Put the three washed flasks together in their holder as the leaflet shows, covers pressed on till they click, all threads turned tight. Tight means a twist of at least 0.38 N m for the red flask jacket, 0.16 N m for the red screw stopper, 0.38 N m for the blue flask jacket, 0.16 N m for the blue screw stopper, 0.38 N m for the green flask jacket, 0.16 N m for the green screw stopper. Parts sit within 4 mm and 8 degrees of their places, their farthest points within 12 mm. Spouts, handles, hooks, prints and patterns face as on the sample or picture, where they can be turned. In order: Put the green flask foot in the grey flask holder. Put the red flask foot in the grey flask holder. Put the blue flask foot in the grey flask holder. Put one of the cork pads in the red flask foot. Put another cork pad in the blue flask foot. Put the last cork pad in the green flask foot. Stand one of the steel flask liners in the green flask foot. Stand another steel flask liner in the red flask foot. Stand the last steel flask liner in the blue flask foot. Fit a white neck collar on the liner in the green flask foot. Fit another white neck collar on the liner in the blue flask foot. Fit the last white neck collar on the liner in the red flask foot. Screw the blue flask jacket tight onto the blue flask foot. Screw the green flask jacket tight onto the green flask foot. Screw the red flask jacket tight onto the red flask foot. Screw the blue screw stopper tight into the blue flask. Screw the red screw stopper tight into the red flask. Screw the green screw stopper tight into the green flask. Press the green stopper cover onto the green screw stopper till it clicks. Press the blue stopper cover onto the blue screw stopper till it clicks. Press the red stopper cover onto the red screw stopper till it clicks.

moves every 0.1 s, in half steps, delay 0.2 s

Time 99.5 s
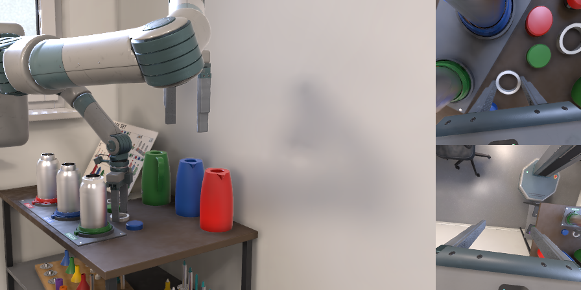C511 R484551555500600500442500582128e481506473 L417658708500600500519500598066e358536736

L500430500e490454511
L498406499e484438513
L496386499e473430516
L492376499e469426514
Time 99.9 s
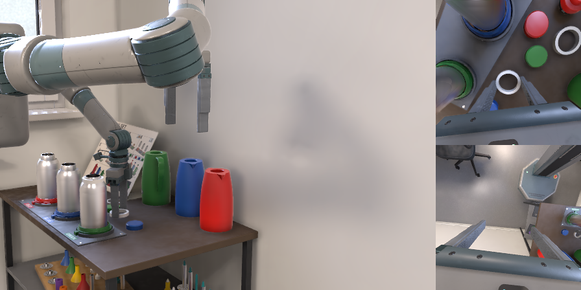C511 R484551555500600500442500582128e481506473 L417650708500600500519500598066e356529738

Re503502503 L478372501e454424515
Re503502503 L463372501e441426515
L442380502e425432513
L424392504e409442511
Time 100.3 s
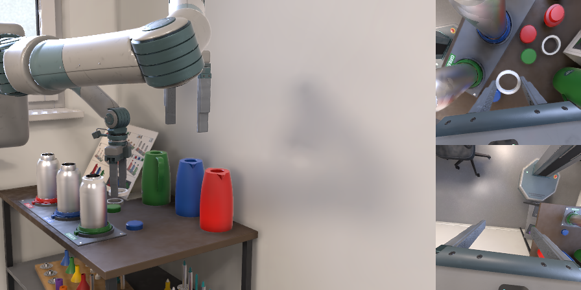C511 R484551555500600500442500582128e481506473 L415629708500600500519500598066e348516741

L404408505e390454509
L389424506
L378440507
L375454505e352514491
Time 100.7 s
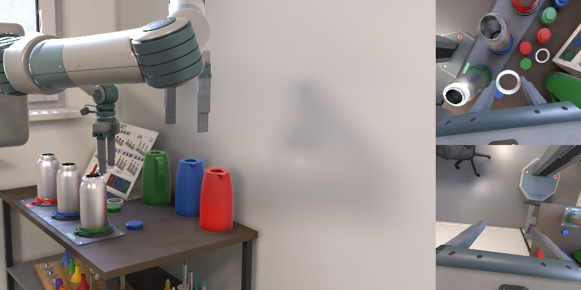C511 R484550555500600500442500582128e481506473 L402611709501600500519500598066e328507743

L381468505e357526484
L394482506
L420502505
L445516503
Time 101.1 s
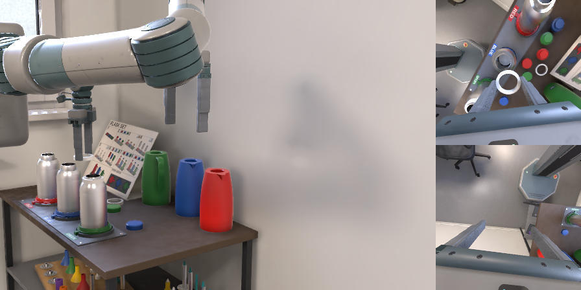C511 R484550555500600500442500582128e481506473 L381603710501600500519500598066e303510740

L472518500
hold
hold
hold
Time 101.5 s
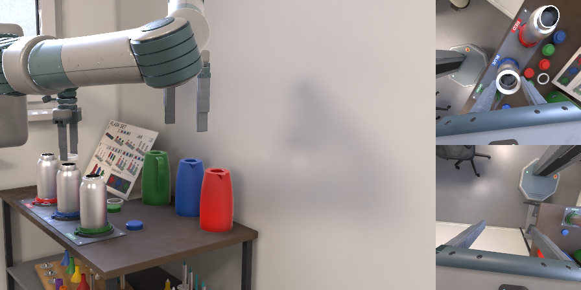C511 R484550555500600500442500582128e481506474 L372605711500600500519500598066e295513738

hold
L499510497
L499520497
L499526497
